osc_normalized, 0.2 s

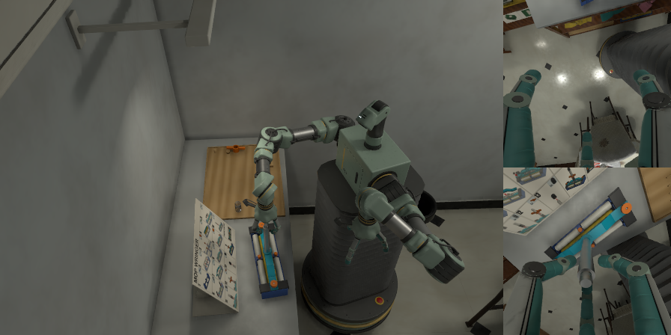R 510 81 263, 0 -1 -100, -98 -21 0, 39, tips 0 -27 146, 24 14 146, -24 14 147. L 253 361 403, 0 0 -100, 0 -100 0, 142, tips 0 82 147, 71 -41 147, -71 -41 147. Base. Camera 796 1040 1624, -17 -68 -71, -95 30 -6

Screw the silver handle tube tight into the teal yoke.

[-0.002, -0.001, -0.001, -0.001, 0.001, 0.667, 0.46, 0.000, 0.000, 0.000, 0.000, 0.000, 0.000, 0.000, 0.000, 0.000, 0.000, 0.000, 0.000, 0.000, 0.000, 0.000, -1.00, 0.000, 0.000, 0.000, 0.000, 0.000, 0.000, 0.000, 0.000, 0.000, 0.000, 0.000, 0.000]
